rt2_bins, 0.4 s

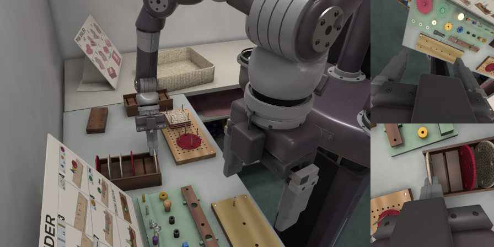R 359 -307 82, 16 48 -86, 95 -32 0, 4. L 429 198 419, 0 0 -100, 0 -100 0, 94. Base. Camera 651 378 718, -42 -70 -58, -86 51 1

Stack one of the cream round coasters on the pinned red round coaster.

0 128 128 134 128 128 128 255 128 128 128 128 128 128 0 128 128 128
